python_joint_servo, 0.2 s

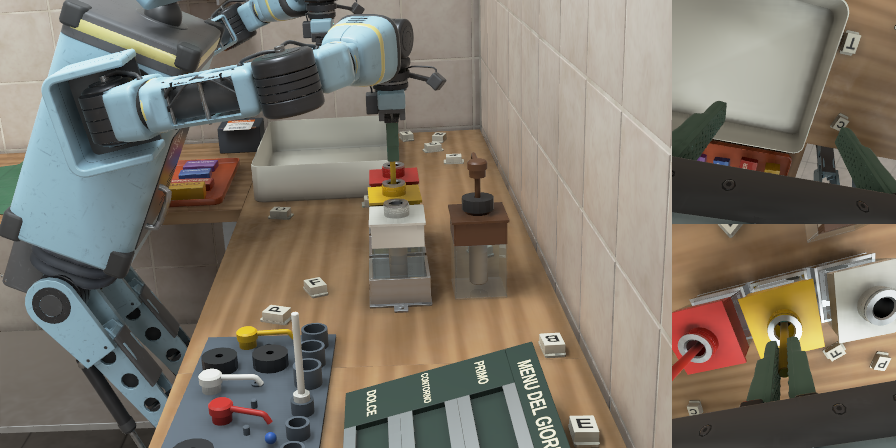R joints 126 28 -92 92 -80 93 -115, 520 -121 225, 0 -1 -100, -1 -100 1, 9. L joints 123 78 -73 117 104 -111 41, 383 404 291, 0 0 -100, -2 -100 0, 110. Torso joints 425. Base. Camera 481 -1792 684, -4 94 -33, 100 2 -6
right.servo_j([2.193, 0.489, -1.613, 1.608, -1.402, 1.625, -2.010])
right.gripper.move(0.009)
left.servo_j([2.148, 1.363, -1.277, 2.043, 1.813, -1.943, 0.715])
left.gripper.move(0.110)
torso.move(0.425)
base.move(0.000, 0.000, 0.000)

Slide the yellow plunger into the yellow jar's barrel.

right.servo_j([2.164, 0.495, -1.627, 1.622, -1.428, 1.598, -2.006])
right.gripper.move(0.000)
left.servo_j([2.149, 1.362, -1.276, 2.042, 1.813, -1.945, 0.715])
